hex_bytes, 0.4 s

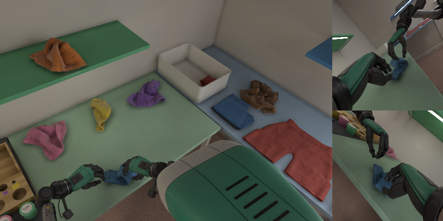R -68 969 526, -34 93 14, -84 -37 40, 22, tips 15 28 124, 21 66 125, 4 65 125, -12 66 122, -28 68 109. L -185 950 490, 42 82 38, -60 57 -56, 5, tips 15 -37 124, 21 -57 125, 4 -57 126, -13 -57 122, -28 -60 109. Base. Camera 1015, 6 72 69, 100 -9 0

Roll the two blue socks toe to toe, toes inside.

7FF83F7DE83F7FC7E1A437FD7BD8008018478007FF8488008008408007FF848800800800800800800800F39800800800800800800800800800800800800800800800800800800
